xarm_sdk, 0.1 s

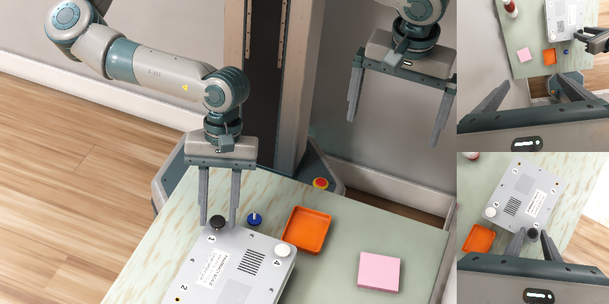R 608 168 86, 35 11 -93, 33 -95 1, 42. L 483 428 331, 0 0 -100, 0 -100 0, 128. Camera 1423 528 1212, -63 -27 -73, -40 91 2
right.set_servo_cartesian([608.4, 168.0, 86.4, 179.6, -21.7, 19.2])
right.set_gripper_position(281)
left.set_servo_cartesian([483.2, 428.1, 331.1, 180.0, 0.1, -0.1])
left.set_gripper_position(850)

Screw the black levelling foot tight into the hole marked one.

right.set_servo_cartesian([609.4, 169.0, 88.4, 180.1, -10.3, 19.0])
left.set_servo_cartesian([483.1, 428.0, 331.3, 180.0, 0.0, -0.1])
